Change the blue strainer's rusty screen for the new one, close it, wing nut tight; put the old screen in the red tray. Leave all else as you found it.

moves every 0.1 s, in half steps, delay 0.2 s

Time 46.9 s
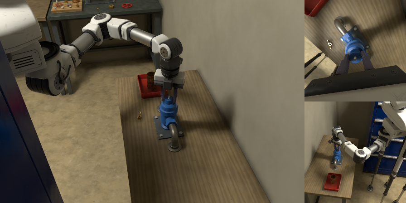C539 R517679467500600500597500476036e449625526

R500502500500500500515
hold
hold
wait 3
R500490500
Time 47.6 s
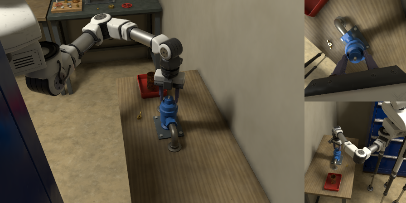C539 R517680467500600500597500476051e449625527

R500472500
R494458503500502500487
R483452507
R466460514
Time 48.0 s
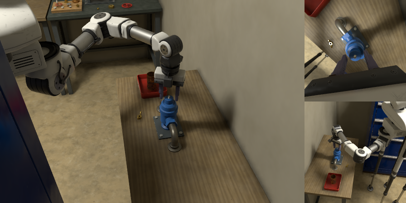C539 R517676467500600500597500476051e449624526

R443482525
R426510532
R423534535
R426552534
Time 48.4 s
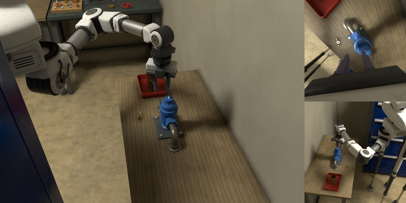C539 R505670472500600500597500475038e437622531

R432568531e422546519
R443578525e433550513
R455586519e443550509
R466586516
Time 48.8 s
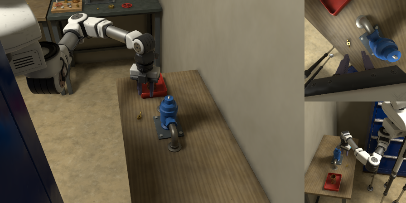C539 R492682479500600500597500475038e423628534

R479580509
R488566504
R494546503
R498526502
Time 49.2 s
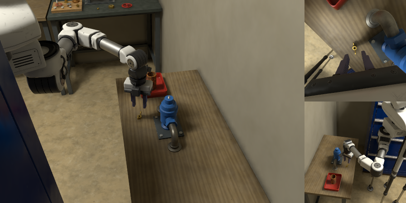C539 R486700481500600500597500475038e413638535

hold
R500502500
hold
hold
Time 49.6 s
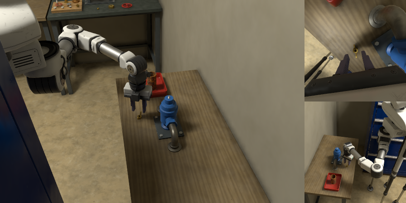C539 R485705482500600500597500475038e412641535

hold
R500518500
R500536500
R500540498
R500534500
R500524500
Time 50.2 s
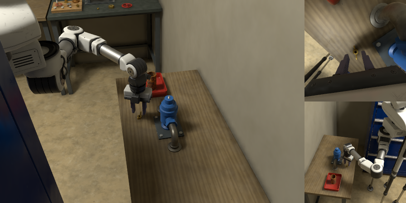C539 R485710481500600500597500475038e413644535

R500514500
R500506500
R500502500
hold
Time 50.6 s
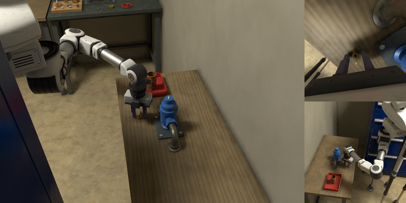C539 R485714481500600500597500475038e413645535

hold
hold
R500500500500500500462
hold
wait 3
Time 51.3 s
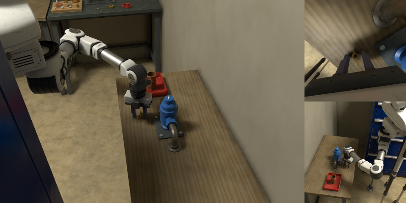C539 R485715481500600500597500475036e413645535

hold
R500488500e500502500
R500466500
R504440499
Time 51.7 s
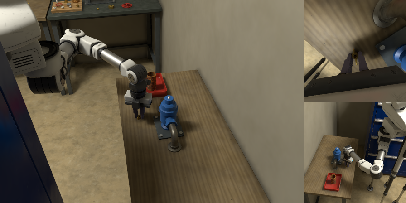C539 R485714481500600500597500475018e413645535

R510416496
R519402491
R530398487
R542402481e552454496
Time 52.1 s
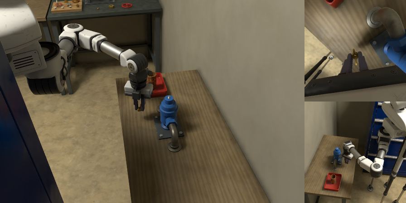C539 R487700481500600500597500475018e414640535

R553408475e565462492
R564416471e580458483
R574428468500498500500
R579444465
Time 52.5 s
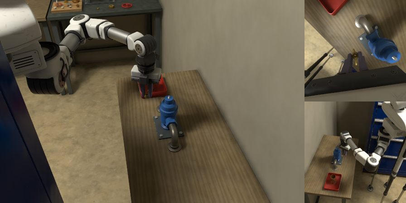C539 R496679476500600500597500475018e425629534

R579464465
R564486471
R542506483
R521512493
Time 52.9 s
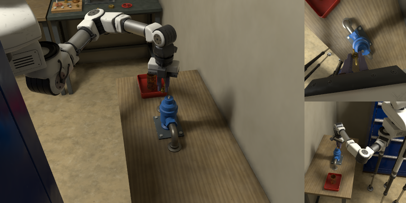C539 R513668469499600500597501476018e443621528

R508508497
hold
hold
R500508500
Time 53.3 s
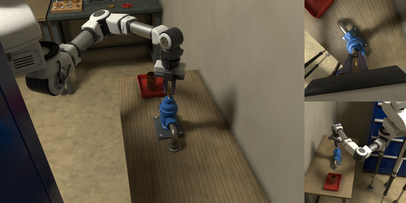C539 R517670467500600500597500476018e449622526

R500516502
R500516502
R500510500
R498506500
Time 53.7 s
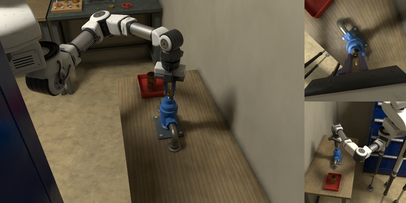C539 R517672467500600500597500476018e449622526

R502506500500508498500
R502506500500544500500
R502504500500584500500
R502504500500604500500
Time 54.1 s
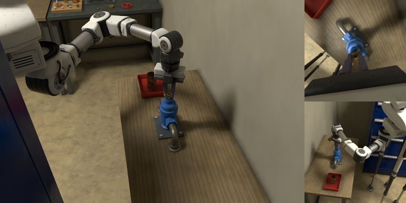C539 R517673467500600500595500469018e449623526

R502504500498608500500
R502504500498610500500
R502504498500610498500
R500504498500608498500
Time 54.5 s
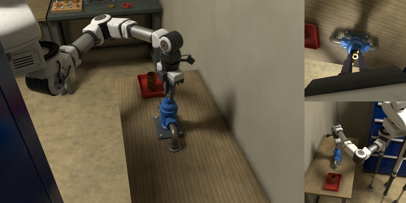C539 R517673467499600500548500412018e450626526

R500502498498602500500
R500498498498564500500
R500494498500524500500e498488500
hold
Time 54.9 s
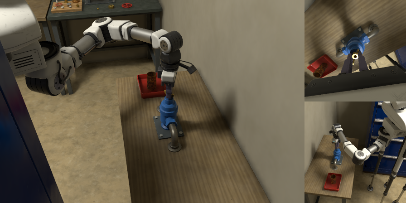C539 R517673467500600500475500403018e450629526

hold
R500494498500500500533
hold
hold
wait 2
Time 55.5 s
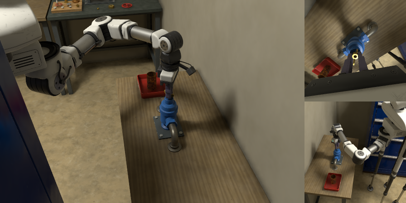C539 R517673467500600500471500404017e450628526

hold
hold
hold
R502500500
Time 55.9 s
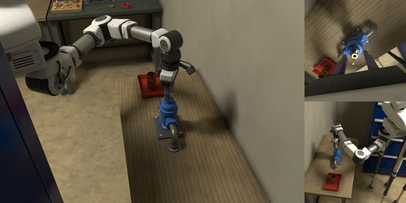C539 R517672467500600500471500404050e450627526

R511498490500494500500
R521494478500486500500
R525496468500484500500
R522498460500484500500
R503500453500484500500
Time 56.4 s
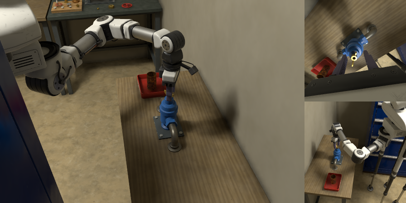C539 R519672465500600500476500403050e453627525

R482500452500484500500
R462500468500486500500
R450500490500486500500
R452500518498484500500
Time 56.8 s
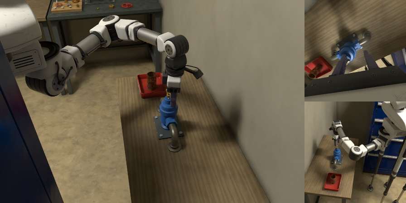C539 R520671455500600500488500401051e459625521

R464500540498484500500
R492502554500484500500
R519502556500484500500
R543502542500484502500
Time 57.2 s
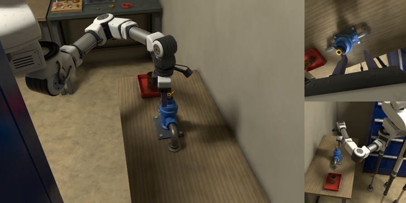C539 R511671459500600500500500400049e449625526

R558500519500484502500
R559500489502484500500
R549500466502484498500
R522500450500486498500
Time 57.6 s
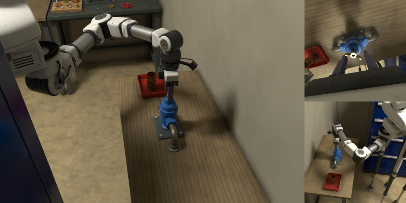C539 R519672466499600499511500401050e451625525

R497500446500486498500
R470500454500484500500
R453500473500484500500
R448500504500484500500
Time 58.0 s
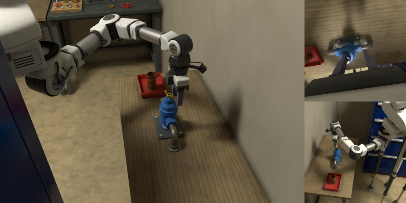C539 R524672457500600500522500403051e460624520

R454500532498484500500
R478500550498484500500
R503502558500484502500
R531502552502484502500
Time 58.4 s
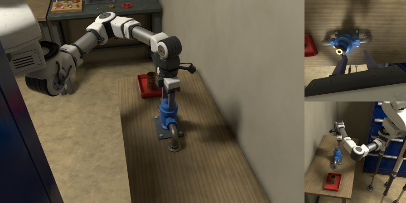C539 R514672457500600500534500406050e454623524

R550500534500484500500
R559500505500484500500
R555500479500484500500
R535500456502486500500
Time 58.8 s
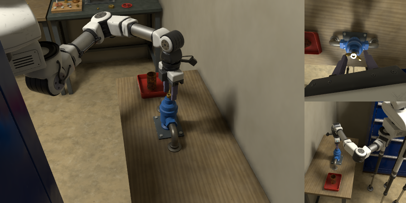C539 R521672467500600499547500412050e453623524

R512500445502486498500
R484500450500484498500
R460500464500484500500
R448500492500484500500
